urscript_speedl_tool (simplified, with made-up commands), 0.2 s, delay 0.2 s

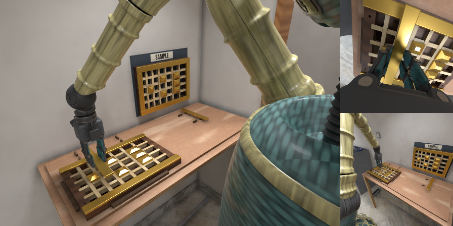R -277 430 594, 1 100 1, 75 -1 66, 29. Camera 533, -1 41 91, 100 3 0

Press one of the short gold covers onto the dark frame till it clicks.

speedl(in_tool([-0.025, -0.151, 0.053, 0.00, 0.00, 0.00]), a=5)
rq_move(255)
